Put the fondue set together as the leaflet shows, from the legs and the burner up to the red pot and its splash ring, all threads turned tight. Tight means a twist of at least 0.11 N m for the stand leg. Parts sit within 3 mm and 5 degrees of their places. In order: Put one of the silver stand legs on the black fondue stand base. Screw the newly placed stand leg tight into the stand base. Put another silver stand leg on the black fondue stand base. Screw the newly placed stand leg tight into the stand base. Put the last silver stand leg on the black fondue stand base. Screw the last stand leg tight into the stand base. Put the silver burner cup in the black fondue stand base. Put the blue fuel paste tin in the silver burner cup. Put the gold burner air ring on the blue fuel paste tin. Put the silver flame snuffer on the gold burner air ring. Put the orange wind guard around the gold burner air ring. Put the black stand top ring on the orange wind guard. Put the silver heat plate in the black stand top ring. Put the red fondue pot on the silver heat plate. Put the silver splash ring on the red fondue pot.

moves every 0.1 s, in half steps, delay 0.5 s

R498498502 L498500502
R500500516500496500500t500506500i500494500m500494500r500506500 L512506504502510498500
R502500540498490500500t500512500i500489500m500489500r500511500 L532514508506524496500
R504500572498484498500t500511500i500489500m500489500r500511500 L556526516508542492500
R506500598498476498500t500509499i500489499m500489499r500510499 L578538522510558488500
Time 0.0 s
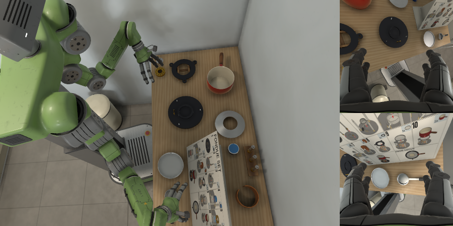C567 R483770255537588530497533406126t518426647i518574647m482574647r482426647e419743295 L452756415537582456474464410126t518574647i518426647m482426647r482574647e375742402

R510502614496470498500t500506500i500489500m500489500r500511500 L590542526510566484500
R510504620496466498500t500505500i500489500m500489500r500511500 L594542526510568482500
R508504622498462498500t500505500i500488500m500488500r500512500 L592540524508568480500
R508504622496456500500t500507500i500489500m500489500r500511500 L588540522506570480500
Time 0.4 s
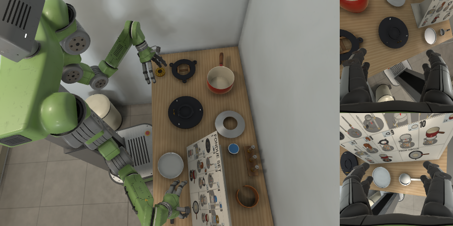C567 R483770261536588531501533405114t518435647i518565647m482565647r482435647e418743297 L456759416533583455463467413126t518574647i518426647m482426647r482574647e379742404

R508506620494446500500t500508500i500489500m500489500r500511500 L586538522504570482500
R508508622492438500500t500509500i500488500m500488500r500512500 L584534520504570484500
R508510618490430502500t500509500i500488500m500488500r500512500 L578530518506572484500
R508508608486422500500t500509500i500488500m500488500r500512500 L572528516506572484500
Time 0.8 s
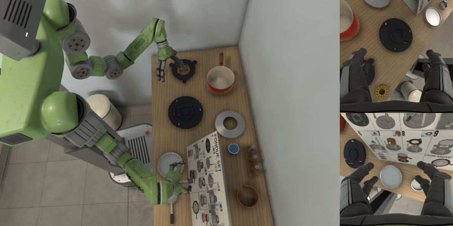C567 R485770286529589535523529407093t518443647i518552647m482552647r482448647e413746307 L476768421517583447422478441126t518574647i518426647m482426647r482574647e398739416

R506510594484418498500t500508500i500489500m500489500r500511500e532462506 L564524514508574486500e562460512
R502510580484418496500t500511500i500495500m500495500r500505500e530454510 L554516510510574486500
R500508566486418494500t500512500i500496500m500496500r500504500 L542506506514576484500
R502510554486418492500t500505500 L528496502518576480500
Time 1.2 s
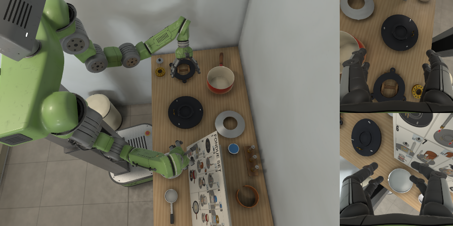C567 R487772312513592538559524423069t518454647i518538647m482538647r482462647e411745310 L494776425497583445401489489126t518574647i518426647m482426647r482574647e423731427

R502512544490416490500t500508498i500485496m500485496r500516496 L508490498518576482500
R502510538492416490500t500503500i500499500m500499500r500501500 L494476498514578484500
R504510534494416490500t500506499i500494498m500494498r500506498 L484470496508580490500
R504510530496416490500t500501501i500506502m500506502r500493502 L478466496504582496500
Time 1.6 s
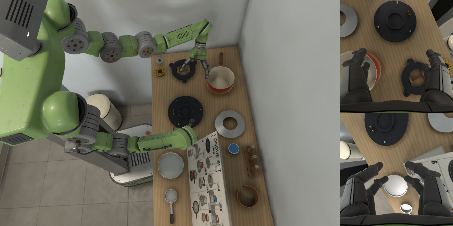C567 R488775331493596527594516468046t518466647i518527647m482527647r482472647e417738312 L507781428477587457410498543126t518574647i518426647m482426647r482574647e446718430

R506510528498416490500i500505501m500505501r500495501 L476462498500582502500
R506512524500414492500i500505501m500505501r500495501 L474462498500582508500
R506512520500414492500e508498508 L472462498502582510500e492470470
R506512518502414492500 L470460496502582512500
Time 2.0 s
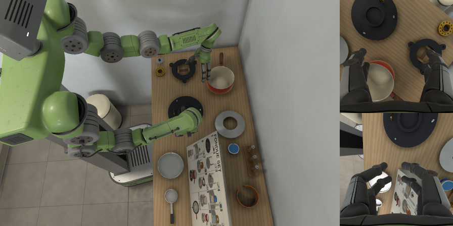C567 R488778341486598512595509529031t518474646i518520646m482520646r482480646e422733315 L508779429471594482449501586126t518574647i518426647m482426647r482574647e452711424

R508512516502414494500e504502506 L468458496504582514500e474496466
R506512512502414494500 L468458496508582514500
R506510512502414494500e502502504 L468460496510580514500e452508464
R506510512504414496500 L466458498512580514500
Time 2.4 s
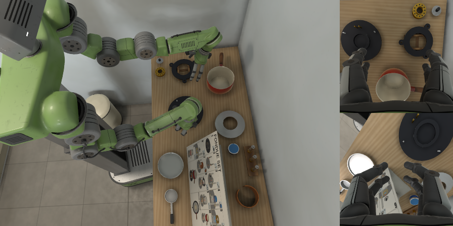C567 R490781346488599502559505581035t518474647i518525647m482525647r482475647e425731318 L503771429465593503508500600126t518574647i518426647m482426647r482574647e450705418

R508512512504414496500 L464458498516580512500e428516472
R508512510504414496500e502500502 L464458498518580510500e414524476
R508512508502412498500 L462458500520580508500e404540484
R508512508502414498500 L462458500522580504500
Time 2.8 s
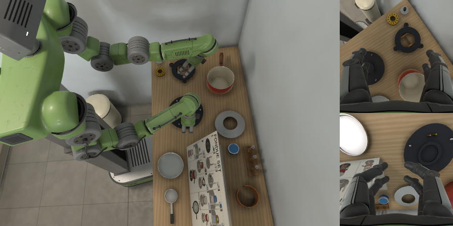C567 R492784349493600497498503600035t518474647i518525647m482525647r482474647e426731320 L497762429466590529564499576126t518574647i518426647m482426647r482574647e442703410

R508512506504416498500 L462460502522576502500
R506512506504420498500e502458500 L464462502520572500500e396570510
R508510504502422498500e504454502 L464464502518570496500
R510510504502420500500 L460462504520578492500
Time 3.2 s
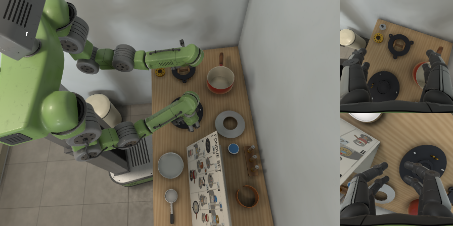C567 R494787352497600496438501578035t518474647i518525647m482525647r482474647e426731321 L491753430486583555597499526126t518574647i518426647m482426647r482574647e426707404

R508512506504418500500 L460460506520578490500
R508512504504420500500 L464462506516572488500
R508510504502428500500 L468466504512564486500
R506508502502446500500 L476474502508550488500
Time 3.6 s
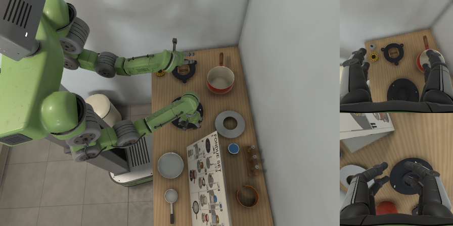C567 R497790353500600497402500520035t518474647i518525647m482525647r482474647e427725322 L484743430525572564593499464126t518574647i518426647m482426647r482574647e396721405

R504504502502464500500 L484482502506532492500
R502502500500482498500 L492490500502516494500
R500500498 L496496498500504498500
L498500500
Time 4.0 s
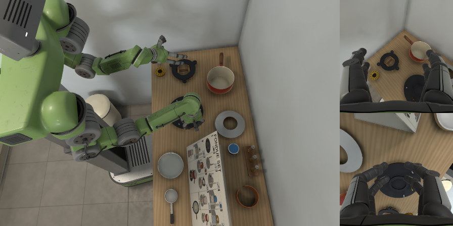C567 R499792354500600499405499468035t518474647i518525647m482525647r482474647e429724322 L478735431559563551565500424126t518574647i518426647m482426647r482574647e374724410

hold
hold
Le518546500
R496498500 L496498498
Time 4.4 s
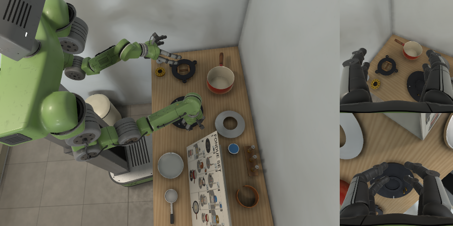C567 R500793355500600500415500447035t518474647i518525647m482525647r482474647e430724323 L475731431572557539548500412126t518574647i518426647m482426647r482574647e359725409

Le516544500
Le516544500
R498498498 Le514536500
hold
hold
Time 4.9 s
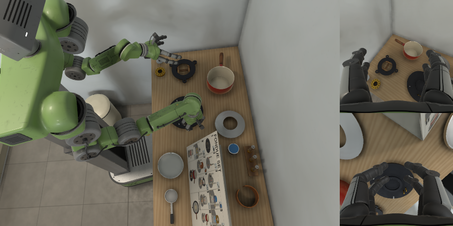C567 R499793355500600499415500447035t518474647i518525647m482525647r482474647e430724323 L475731431572558539548500412126t518574647i518426647m482426647r482574647e359725409

R498492500e502488500 L496492498
R498476500e502474500 L496476498
R498462500e502460502 L498462500e514496500
R498458498e502464500 L498458500e520502500
R498466498e500476498 L498466498e512490500
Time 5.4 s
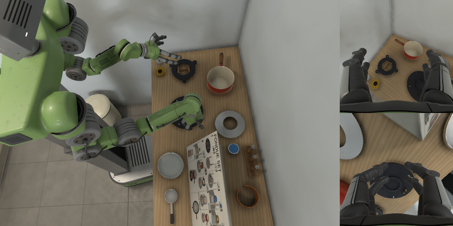C567 R499793355500600499415500447035t518474647i518525647m482525647r482474647e429724322 L475731431572558539548500412126t518574647i518426647m482426647r482574647e360727409

R500476500e502480500 L498476498e502480502
R498482500e502482502 L498482500e498482500
R498486500e502484502 L498486500e496484500
Re502488500 Le494486502
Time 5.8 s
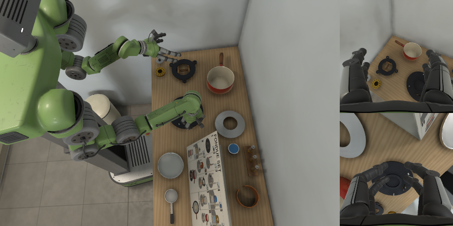C567 R499787355500600500415500447035t518474647i518525647m482525647r482474647e430719323 L475726431572557539548500412126t518574647i518426647m482426647r482574647e361724409

hold
hold
hold
hold
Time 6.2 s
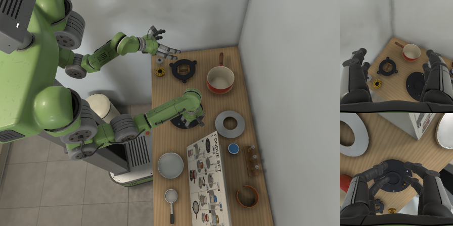C567 R499782355500600499415500447035t518474647i518525647m482525647r482474647e430714322 L475721431572558539548500412126t518574647i518426647m482426647r482574647e362721409

B505502500
B515505500
B526510500
R506504504500500502500 B537514500
B545517500
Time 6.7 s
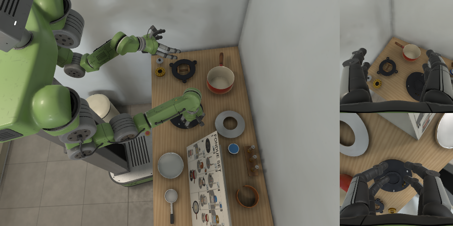C567 R499782355500600499415500447035t518474647i518525647m482525647r482474647e430712323 L475721431572558539548500412126t518574647i518426647m482426647r482574647e362720409

B551518500
B552519500
B550519500
B545517500
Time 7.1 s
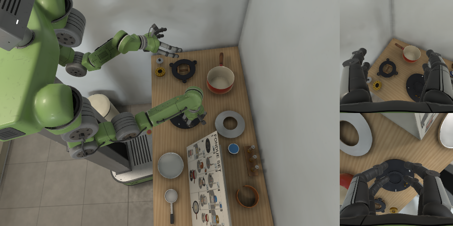C567 R503781357501600500415501447035t518474647i518525647m482525647r482474647e435712326 L478720433572557540548500412126t518574647i518426647m482426647r482574647e367720412

B538514500
B529510500
R496496496 B517506500
hold
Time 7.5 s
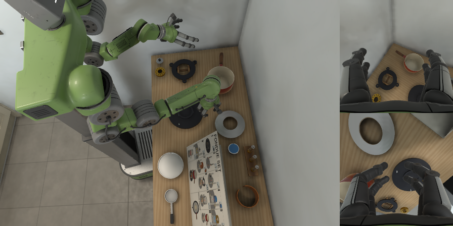C567 R523782371500600500415500447035t518474647i518525647m482525647r482474647e453712338 L499721447571558539548500412126t518574647i518426647m482426647r482574647e386720425

hold
hold
hold
hold
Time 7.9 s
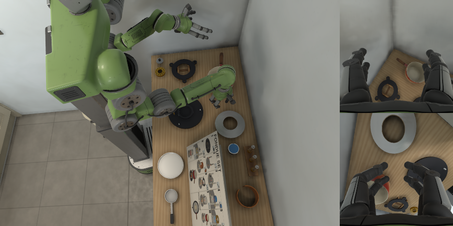C567 R538782381499600499415499447035t518474647i518525647m482525647r482474647e468712348 L514721458572558539548500412126t518574647i518426647m482426647r482574647e400719435

hold
hold
hold
hold
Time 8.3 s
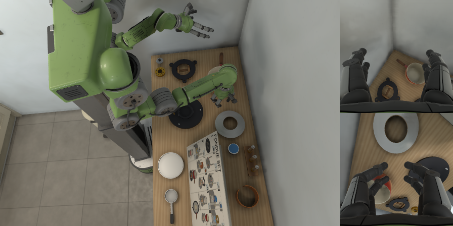C567 R539782381500600500415500447035t518474647i518525647m482525647r482474647e469712349 L514720457572557539548500412126t518574647i518426647m482426647r482574647e401719436

hold
R506498480
R520500460
R532502438
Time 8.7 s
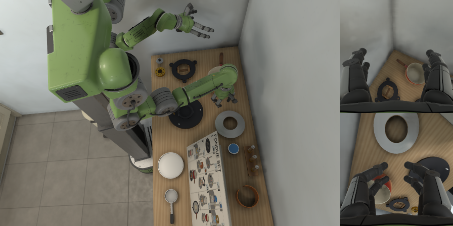C567 R540782382500600500415500447035t518474647i518525647m482525647r482474647e470712349 L515721458571558539548500412126t518574647i518426647m482426647r482574647e402720436

R540504420
R544504410500502500500
R544502404
R546500402
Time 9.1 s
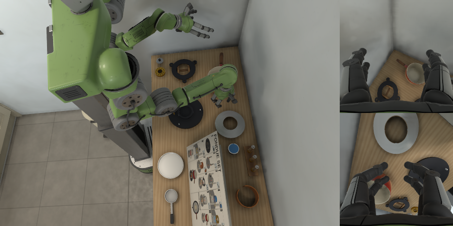C567 R540782380500600500415500447035t518474647i518525647m482525647r482474647e470712349 L515720458572558539548500412126t518574647i518426647m482426647r482574647e402719436

R546500402
R546502402
R546502404
R542502412500502500500
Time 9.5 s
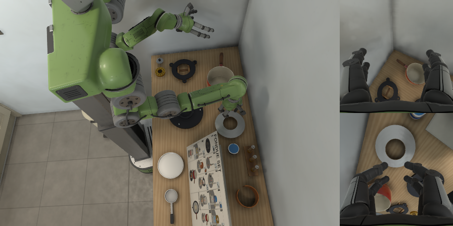C567 R548783364499600500415500448035t518474647i518525647m482525647r482474647e474712346 L515721458572558539548500412126t518574647i518426647m482426647r482574647e402720436

R538500422e544484472
R528500442e532484478
R518498462498500498500
R506498482
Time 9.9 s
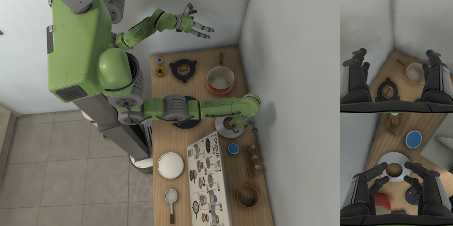C567 R560784340499600501415500448035t518474647i518525647m482525647r482474647e486710338 L515721458572558539548500412126t518574647i518426647m482426647r482574647e402720436

hold
hold
hold
hold
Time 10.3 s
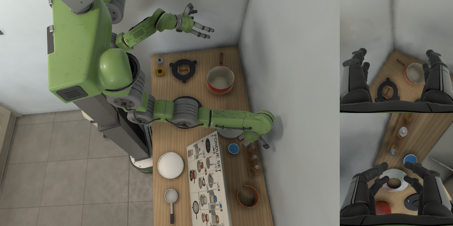C567 R567784326499600501414499449035t518474647i518525647m482525647r482474647e493708334 L515721458572558539548500412126t518574647i518426647m482426647r482574647e402719436

hold
R500498500
hold
hold
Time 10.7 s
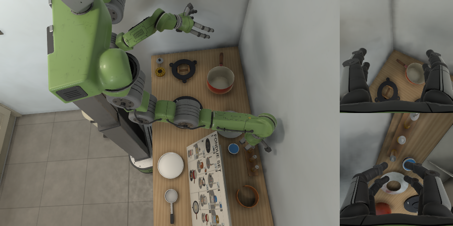C567 R568784324499600501414500449035t518474647i518525647m482525647r482474647e494708333 L515721458572558539548500412126t518574647i518426647m482426647r482574647e402719436

hold
R504516502500496498500
R508532500500492498500
R506538500
R502536500t500503500i500497500m500497500r500503500
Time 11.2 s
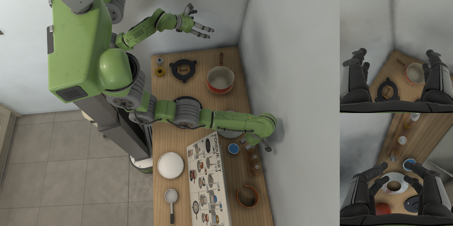C567 R569784324499600500414500449035t518474647i518525647m482525647r482474647e494708333 L515721458572558539548500412126t518574647i518426647m482426647r482574647e402720436

R498534502t500504499i500495499m500495499r500505499e502526502 Le500498500
R498528500498498498500t500510497i500486496m500486496r500514496
R496516500t500503499i500497499m500497499r500503499
Rt500498501i500503501m500503501r500497501
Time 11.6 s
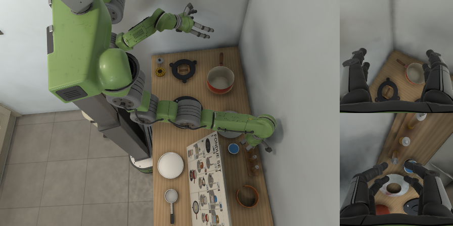C567 R570789324500600500416500446035t518474647i518525647m482525647r482474647e495709333 L515721458572558539548500412126t518574647i518426647m482426647r482574647e402720436

hold
Rt500501501i500500501m500500501r500500501
Rt500504501i500497501m500497501r500504501
Rt500505500i500496500m500496500
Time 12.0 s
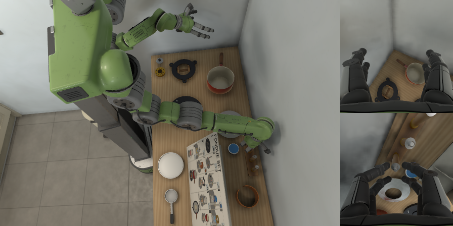C567 R570796324500600500416500445020t518481645i518517645m482517645r482483645e496713333 L515721458572558539548500412126t518574647i518426647m482426647r482574647e401719436

Rt500505500i500496500m500496500r500505500
Rt500506500i500495500m500495500r500506500
Rt500505500i500495500m500495500r500506500
Rt500500499i500501500m500495500r500505500
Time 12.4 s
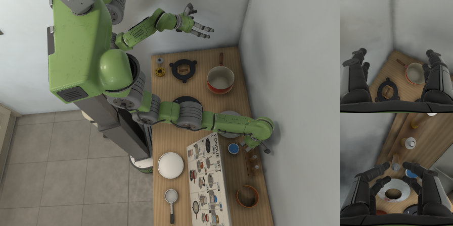C567 R570796324500600500416500445025t518479647i518521646m482521646r482479646e496713333 L515721458572558539548500412126t518574647i518426647m482426647r482574647e402719436

Rt500500499i500500499m500495500r500506500
Rm500495500r500506500
Rm500495500r500506500
Rm500495500r500505500
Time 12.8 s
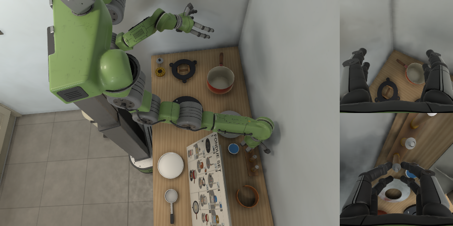C567 R570796324500600500416500445015t518485647i518517647m482516647r482485647e496713333 L515721458572558539548500412126t518574647i518426647m482426647r482574647e402719436

Ri500501500m500495500
Rt500512495i500484494m500485492r500516491
Rt500523489i500468484m500470480r500531479
Rt500530482i500458472m500460468r500541466
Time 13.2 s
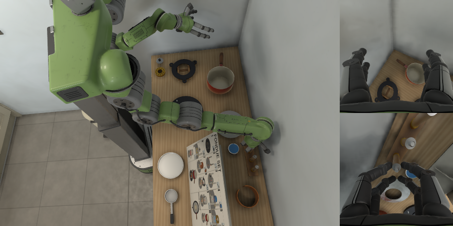C567 R570796324500600500416500445017t518485647i518517646m482510647r482492647e496713333 L515721458572558539548500412126t518574647i518426647m482426647r482574647e402719436

Ri500459473m500461470r500540468
Rt500529482m500461470
Rt500529483
hold
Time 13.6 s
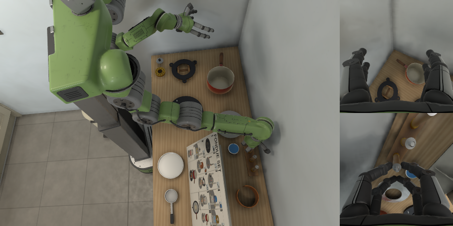C567 R570796324500600500416500445013t518487646i518516646m482506646r482495646e496713333 L515721458572558539548500412126t518574647i518426647m482426647r482574647e402719436

R498494500
R498474502
R496456508500498500500
R486454532502490500500
R474466558500480502500
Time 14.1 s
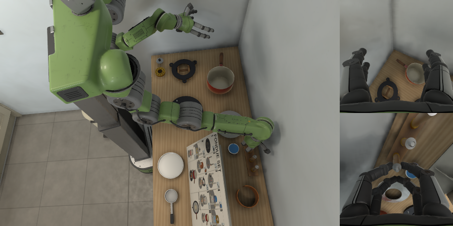C567 R570796324500600500416500445011t518488645i518515645m482505645r482496646e496713333 L515721458572558539548500412126t518574647i518426647m482426647r482574647e401719436

R466480582500470500500
R462492596500464500500
R456498600500462502500
R454500598500460502500
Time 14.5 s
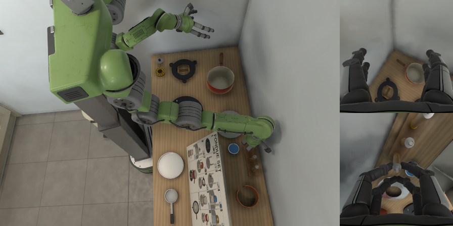C567 R570791324500600500417500445011t518488645i518515645m482505645r482496646e495712333 L515721458572558540548500412126t518574647i518426647m482426647r482574647e401719436

R448500594502456500500
R440498588502452500500
R432498584502446500500
R426498578502442500500
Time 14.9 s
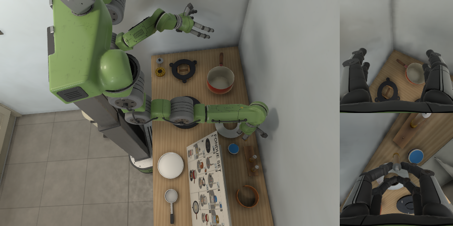C567 R564787340501600500430500429011t518488645i518515645m482505645r482496646e487712339 L515721458572558540548500412126t518574647i518426647m482426647r482574647e402719436

R420498570500438502500
R414498564500436502500
R410500558502434502500
R406500550502434502500
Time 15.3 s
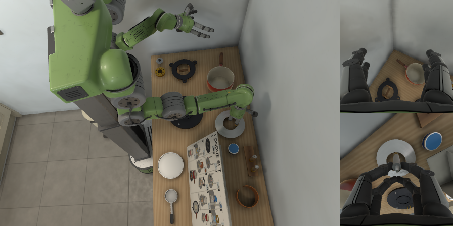C567 R553787361500600500457500410011t518488645i518515645m482505645r482496646e478714345 L515721458572558540548500412126t518574647i518426647m482426647r482574647e402719436

R400502542500432500500
R398502536500432500500
R396504530502434502500
R396504526502434502500
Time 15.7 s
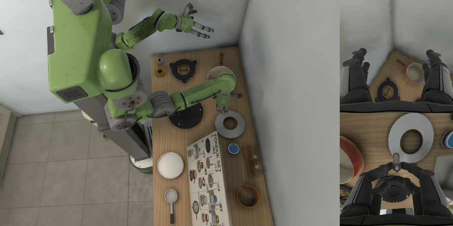C567 R536787377500600499502499400011t518488645i518515645m482505645r482496646e465714347 L515721458572558539548500412126t518574647i518426647m482426647r482574647e402719436

R394506522500434502500
R396506520500436502500
R398506518502438502500
R404506514502442502500
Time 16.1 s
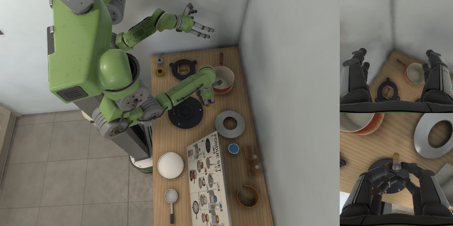C567 R515787386501600499550499413011t518488645i518515645m482505645r482496646e452713343 L515721458572558539548500412126t518574647i518426647m482426647r482574647e402719436

R424506510500454502500
R448504506500470502500
R474502504502486502500
hold
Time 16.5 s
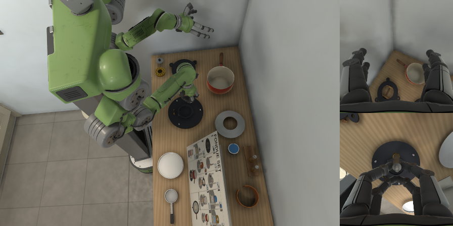C567 R492788392501600499585499448011t518488645i518515645m482505645r482496646e443711334 L515721458572558539548500412126t518574647i518426647m482426647r482574647e402719436

R500500500500500502500
L500500500
R500498500
Re500506498
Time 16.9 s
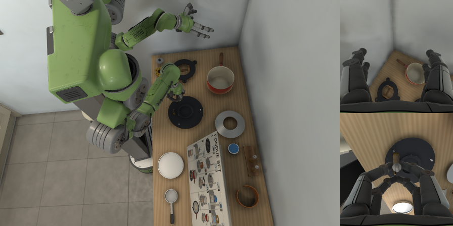C567 R476789394501600499598499480011t518488645i518515645m482505645r482496646e441711327 L515720458572558539548500412126t518574647i518426647m482426647r482574647e402719436

R500502504
R502504508
R502504508
R502506508
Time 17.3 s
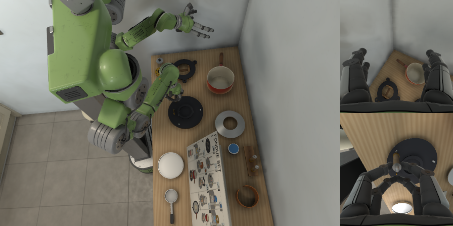C567 R475790394500600500598500482011t518488645i518515645m482505645r482496646e441711327 L515721458572558539548500412126t518574647i518426647m482426647r482574647e402719436

R502508508
R502508508
R502506508502500498500
R500508504
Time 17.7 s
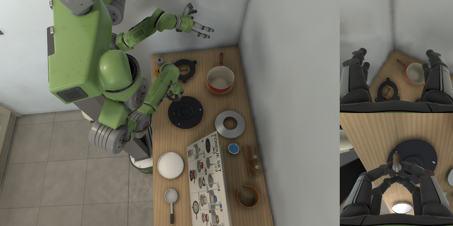C567 R475790395500600500598500482011t518488645i518515645m482505645r482496646e441713328 L515720458572558539548500412126t518574647i518426647m482426647r482574647e402720436

R500510500
R498510498
R496512494
R500498498
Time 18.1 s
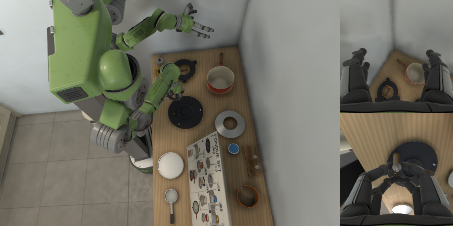C567 R475792397500600500598500482011t518488645i518515645m482505645r482496646e442714330 L515721458572558539548500412126t518574647i518426647m482426647r482574647e402720436

hold
hold
hold
hold
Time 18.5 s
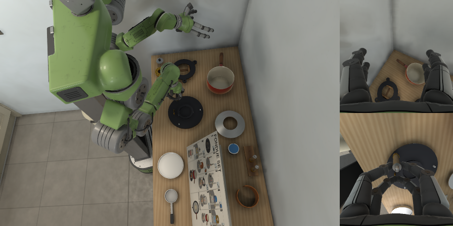C567 R476793398500600501598500482011t518488645i518515645m482505645r482496646e443715330 L515721458572558539548500412126t518574647i518426647m482426647r482574647e402720436

hold
R498498496
R496498492
R496500492498500502500e498504496
